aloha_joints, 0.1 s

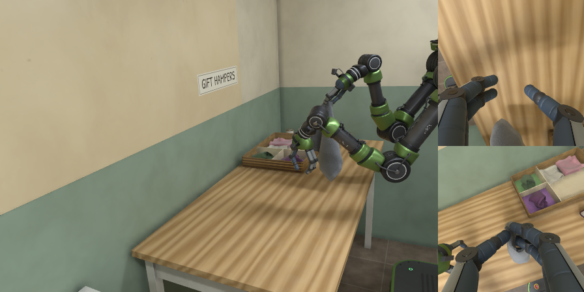R joints -39 37 128 0 -104 133, 547 74 1190, 64 -9 -76, -29 -95 -14, 0, tips 0 -8 144, 12 6 147, -12 9 146. L joints 16 24 109 21 -97 155, 595 330 958, 0 0 -100, 95 -32 0, 40, tips 0 29 145, 12 -28 146, -12 -28 146. Torso joints 568. Base. Camera 238 1675 1500, 46 -84 -29, -88 -46 -8
[0.277, 0.412, 1.902, 0.374, -1.701, 2.702, 0.32, 0.000, 0.029, 0.145, 0.012, -0.028, 0.146, -0.012, -0.028, 0.146, -0.681, 0.640, 2.229, -0.005, -1.810, 2.323, 0.00, 0.000, -0.008, 0.144, 0.012, 0.006, 0.147, -0.012, 0.009, 0.146, 0.568, 0.000, 0.000, 0.000]

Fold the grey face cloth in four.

[0.273, 0.412, 1.906, 0.370, -1.703, 2.704, 0.32, 0.000, 0.029, 0.145, 0.012, -0.028, 0.146, -0.012, -0.028, 0.146, -0.676, 0.639, 2.236, 0.001, -1.813, 2.323, 0.00, 0.000, 0.006, 0.137, 0.012, -0.008, 0.140, -0.012, -0.001, 0.141, 0.568, 0.001, 0.009, -0.001]
